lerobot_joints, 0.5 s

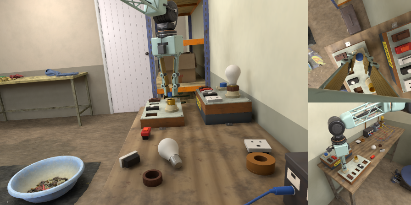R joints -57 76 31 0 73 -3, 632 927 94, 0 0 -100, 87 -49 0, 27. Torso joints 203. Base. Camera 636 -70 294, -8 97 -25, 99 6 -9
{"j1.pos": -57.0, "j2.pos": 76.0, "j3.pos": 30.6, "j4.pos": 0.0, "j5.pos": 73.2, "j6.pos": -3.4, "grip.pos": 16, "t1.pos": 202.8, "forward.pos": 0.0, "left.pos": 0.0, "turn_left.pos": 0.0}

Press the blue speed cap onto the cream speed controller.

{"j1.pos": -57.0, "j2.pos": 76.7, "j3.pos": 30.4, "j4.pos": 0.0, "j5.pos": 72.9, "j6.pos": -3.4, "grip.pos": 10, "t1.pos": 202.8, "forward.pos": 0.1, "left.pos": 0.0, "turn_left.pos": 0.0}
